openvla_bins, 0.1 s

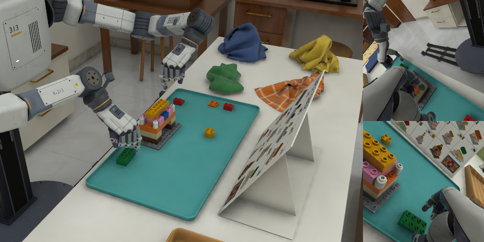R -164 73 1283, -2 85 53, 93 21 -29, 30, tips 15 16 124, 15 78 125, 6 44 74, -10 40 66, -21 39 60. L -30 -129 1482, -2 85 52, 76 -32 56, 30, tips 15 -15 124, 15 -78 126, 6 -44 74, -10 -40 66, -21 -39 59. Camera 800, 2 -85 -53

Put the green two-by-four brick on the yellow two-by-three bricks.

128 128 128 128 128 128 80 128 128 128 128 128 128 128 128 128 128 128 128 128 128 128 129 127 133 128 147 140 81 128 128 128 128 128 128 128 128 128 128 128 128 128 128 128
